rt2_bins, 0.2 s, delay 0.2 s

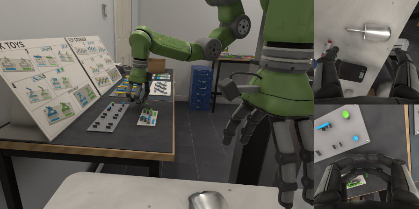R 431 -118 827, 5 -4 -100, -56 -83 1, 0, tips 18 -7 130, 18 6 129, -18 7 131, -18 -7 131. L 290 443 917, 0 0 -100, 0 -100 0, 126, tips 18 74 147, 18 -74 147, -18 -74 147, -18 74 147. Base. Camera 514 687 1108, -19 -92 -34, -98 19 4

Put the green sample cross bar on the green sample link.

0 129 129 126 129 128 144 254 128 128 128 128 128 128 128 128 128 128 128 128 128 128 128 128 128 128 0 128 128 128 128 128 128 128 128 128 128 128 128 128 128 128
